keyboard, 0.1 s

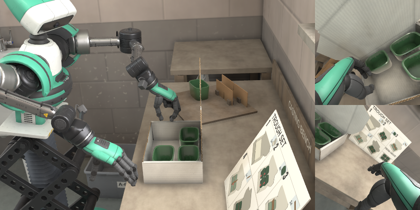R -167 668 958, 0 100 0, 100 0 -9, 96, tips 15 -12 123, 21 106 124, 4 106 125, -13 107 122, -28 104 102. L -12 704 1374, -6 100 1, -100 -6 -3, 22, tips 15 -28 124, 23 -65 125, 6 -65 125, -10 -40 66, -22 -39 59. Base. Camera 832, -3 43 90, 100 6 0

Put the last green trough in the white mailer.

L> d7 w22 q1 l1
